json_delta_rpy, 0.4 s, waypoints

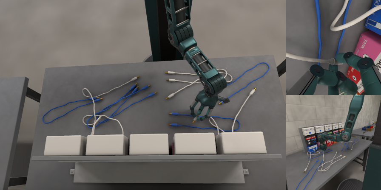R 461 106 811, 51 -34 -79, 66 -44 61, 21, tips 0 29 106, 12 7 153, -11 6 152. Base. Camera 685 -52 1799, -33 -10 -94, 2 99 -11

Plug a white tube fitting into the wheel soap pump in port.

{"arm": {"position": {"x": -0.2, "y": -0.3, "z": 28.7}, "rotation": {"roll": -0.1, "pitch": 0.0, "yaw": -0.1}, "grip": 0.04, "thumb": {"thumb_x": 0.0, "thumb_y": -0.1, "thumb_z": -0.1}, "index": {"index_x": -20.4, "index_y": -11.6, "index_z": -12.6}, "middle": {"middle_x": 19.2, "middle_y": -11.0, "middle_z": -11.8}}, "base": {"forward": 0.1, "left": 0.0, "turn_left": 0.0}}
